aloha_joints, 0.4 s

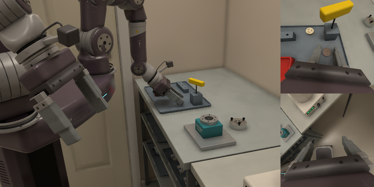R joints 27 -18 6 145 39 30 118, 321 -244 281, 48 11 -87, 8 -99 -8, 94. L joints 71 8 80 94 131 49 -3, 282 439 24, 70 25 -67, 34 -94 0, 40. Torso joints 696. Base. Camera 601 -594 503, -40 83 -38, 91 41 -7
[1.237, 0.147, 1.393, 1.649, 2.282, 0.863, -0.045, 0.42, 0.476, -0.310, 0.097, 2.526, 0.675, 0.525, 2.066, 1.00, 0.696, 0.000, 0.000, 0.000]

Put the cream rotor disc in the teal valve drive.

[1.247, 0.082, 1.346, 1.723, 2.234, 0.840, -0.008, 0.42, 0.477, -0.310, 0.098, 2.526, 0.676, 0.526, 2.064, 1.00, 0.696, 0.000, 0.000, 0.000]
